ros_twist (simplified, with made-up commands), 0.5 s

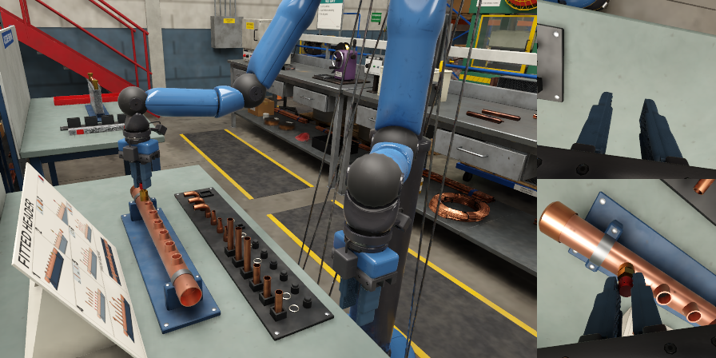R 590 -176 129, 0 0 -100, -77 64 0, 16. L 320 457 128, 0 0 -100, -9 100 0, 32. Base. Camera 647 860 555, -36 -85 -38, -93 38 2

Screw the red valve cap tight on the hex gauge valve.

right_twist: {linear: {x: 0.000, y: 0.001, z: 0.000}, angular: {x: 0.00, y: -0.01, z: -2.07}}
right_gripper: {position: 0.000}
left_twist: {linear: {x: 0.000, y: 0.000, z: 0.000}, angular: {x: 0.00, y: 0.00, z: 0.00}}
left_gripper: {position: 0.032}
cmd_vel: {linear: {x: 0.000, y: 0.000}, angular: {z: 0.000}}
